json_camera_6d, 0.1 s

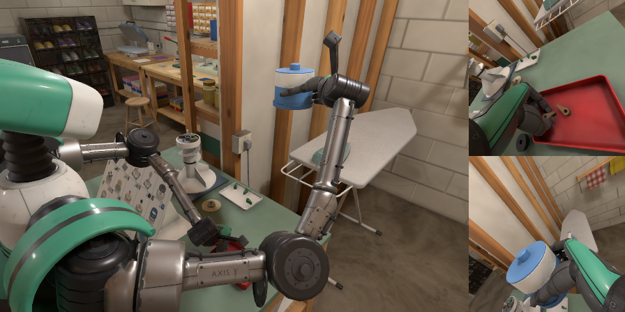R 172 -177 736, -60 -4 80, 76 -31 57, 91, tips 14 -11 123, 20 96 126, 4 95 126, -13 93 122, -28 94 107. L -35 312 890, 1 86 51, -28 49 -83, 4, tips 15 -31 125, 16 -56 126, 6 -44 67, -10 -41 60, -21 -40 54. Base. Camera 738, 0 -87 -50
{"right": {"position": [0.172, -0.177, 0.736], "rotation": [-0.226, -0.950, -0.215, 0.765, -0.310, 0.565], "gripper": 0.091, "thumb": [0.014, -0.011, 0.123], "index": [0.020, 0.096, 0.126], "middle": [0.004, 0.095, 0.126], "ring": [-0.013, 0.093, 0.122], "little": [-0.028, 0.094, 0.107]}, "left": {"position": [-0.035, 0.312, 0.890], "rotation": [0.959, 0.139, -0.248, -0.284, 0.487, -0.826], "gripper": 0.004, "thumb": [0.015, -0.031, 0.125], "index": [0.016, -0.056, 0.126], "middle": [0.006, -0.044, 0.067], "ring": [-0.010, -0.041, 0.060], "little": [-0.021, -0.040, 0.054]}, "base": [0.000, 0.000, 0.000]}

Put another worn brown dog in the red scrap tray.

{"right": {"position": [0.172, -0.178, 0.735], "rotation": [-0.226, -0.950, -0.216, 0.765, -0.310, 0.565], "gripper": 0.076, "thumb": [0.016, 0.024, 0.127], "index": [0.020, 0.076, 0.127], "middle": [0.005, 0.083, 0.126], "ring": [-0.013, 0.090, 0.123], "little": [-0.028, 0.095, 0.107]}, "left": {"position": [-0.035, 0.312, 0.890], "rotation": [0.959, 0.139, -0.248, -0.284, 0.487, -0.826], "gripper": 0.011, "thumb": [0.015, -0.028, 0.125], "index": [0.015, -0.064, 0.126], "middle": [0.006, -0.043, 0.070], "ring": [-0.010, -0.041, 0.062], "little": [-0.021, -0.040, 0.056]}, "base": [0.000, 0.000, 0.000]}
